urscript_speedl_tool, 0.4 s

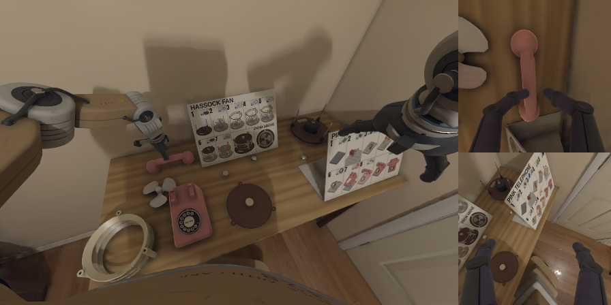R 297 240 203, 40 85 34, 64 0 -77, 126, tips 0 -74 146, 0 74 147. L -288 569 475, -9 96 26, -32 -28 91, 22, tips 0 23 145, 0 -16 144. Base. Camera 1461, 0 77 64, 100 0 0

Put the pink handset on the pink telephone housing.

speedl(in_tool([0.000, 0.000, 0.000, 0.00, 0.00, 0.00]), a=5) # right
rq_move(0) # right
set_thumb([0.000, 0.000, 0.000]) # right
set_index([0.000, 0.000, 0.000]) # right
speedl(in_tool([-0.002, -0.001, -0.001, 0.00, -0.01, -0.01]), a=5) # left
rq_move(171) # left
set_thumb([0.000, 0.000, 0.000]) # left
set_index([0.000, 0.000, 0.000]) # left
set_base([0.000, 0.000, 0.000])
